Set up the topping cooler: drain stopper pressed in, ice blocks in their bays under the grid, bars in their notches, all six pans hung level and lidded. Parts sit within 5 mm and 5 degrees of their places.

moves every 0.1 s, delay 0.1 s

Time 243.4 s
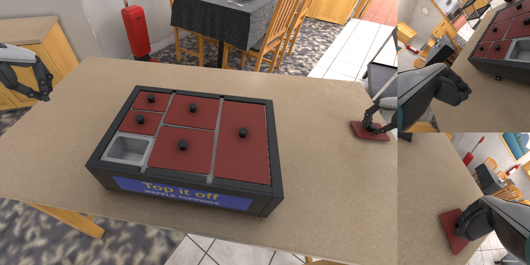C550 R635607346500600500462500592015t515530625i521562626m504560626e625544259 L411564331500600500443500418000t510456621i522453625m504447626e366529249 E500550

Rt502517495i499493497m500496498
R500497500t501514496i499492497
R500485500e502491499
R499471500i500491497m500495498
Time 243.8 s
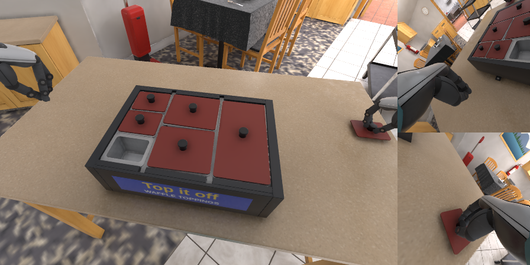C550 R635606346500600500462500592011t516534623i521561625m504559625e626543258 L411564331500600500443500418000t510456621i522453625m504447626e366529249 E500550

R496461499
R492458498
R486458498
R481461496
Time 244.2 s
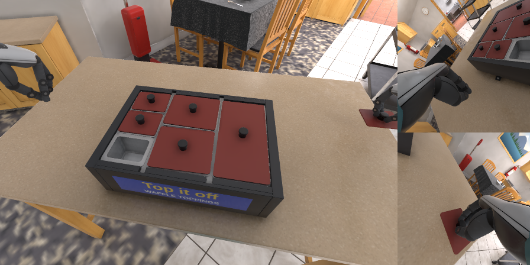C550 R632590346500600500462500592011t516534623i521561625m504559625e628537255 L411564331500600500443500418000t510456621i522453625m504447626e366529249 E500550

R473467494
R467473493
R459479492
R453484490
